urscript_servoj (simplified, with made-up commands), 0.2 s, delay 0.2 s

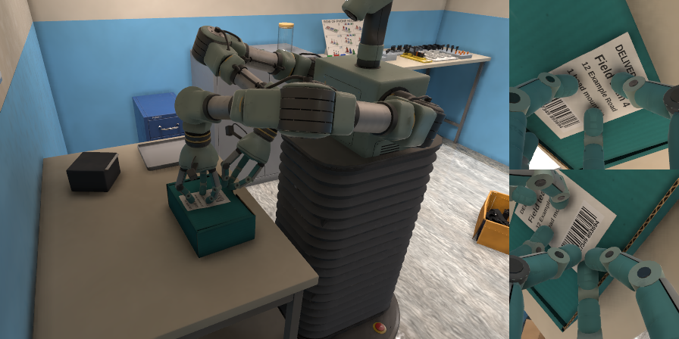R joints 109 6 -108 129 -147 101 93, 431 20 99, 57 3 -82, -82 -4 -57, 6, tips 0 -21 147, 6 -4 146, -5 -4 146. L joints 107 12 -110 87 -99 90 46, 518 24 91, 0 0 -100, 100 6 0, 31, tips 0 25 147, 19 -13 147, -20 -12 147. Torso joints 268. Base. Camera 726 757 602, -38 -78 -50, -91 42 3
right: servoj([1.9036, 0.1052, -1.8821, 2.2540, -2.5719, 1.7690, 1.6202])
right: rq_move(243)
right: set_thumb([0.000, -0.021, 0.147])
right: set_index([0.006, -0.004, 0.146])
right: set_middle([-0.005, -0.004, 0.146])
left: servoj([1.8658, 0.2176, -1.9140, 1.5159, -1.7301, 1.5710, 0.8030])
left: rq_move(199)
left: set_thumb([0.000, 0.025, 0.147])
left: set_index([0.019, -0.013, 0.147])
left: set_middle([-0.020, -0.012, 0.147])
set_torso([0.268])
set_base([0.000, 0.000, 0.0000])

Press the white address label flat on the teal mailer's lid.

right: servoj([1.8307, 0.1126, -1.8228, 2.2656, -2.4341, 1.7578, 1.5996])
right: rq_move(229)
right: set_index([-0.011, -0.006, 0.136])
right: set_middle([0.011, -0.007, 0.136])
left: servoj([1.8539, 0.1923, -1.9246, 1.4207, -1.7150, 1.5868, 0.7241])
left: rq_move(201)
left: set_thumb([0.000, 0.024, 0.147])
left: set_index([0.019, -0.011, 0.146])
left: set_middle([-0.019, -0.011, 0.146])
set_base([0.000, 0.000, 0.0001])
